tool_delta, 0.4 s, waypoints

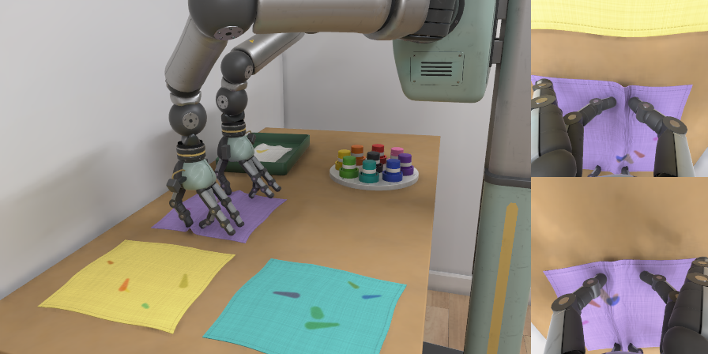R -86 425 1132, 1 100 0, 92 -1 -39, 48, tips 0 -28 145, 23 100 131, 0 38 147, -23 100 131. L -164 427 947, 0 100 0, -92 0 40, 16, tips 0 22 142, 23 -94 136, 0 -12 142, -23 -92 138. Base. Camera 443, -1 33 95, 100 4 0

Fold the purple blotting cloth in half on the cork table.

R500500500500500500491t500509500i500503498m500499500r500503497 L500501500500500500502t500498503i500492493m500497505r500489491 B500500500
